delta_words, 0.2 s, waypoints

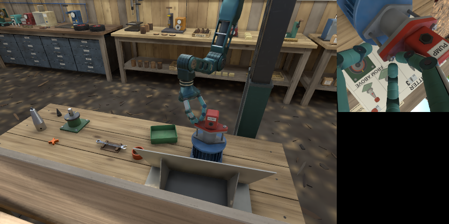R 122 482 654, 31 72 -62, 33 -69 -64, 33, tips 0 -47 153, 12 7 153, -12 7 153. Base. Camera 692, -1 56 83, 100 1 0

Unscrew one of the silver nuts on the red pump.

R left 1 down 8 away 1 cw 5 tipright 1 close 1t500500500i500500500m500500499 B500500500
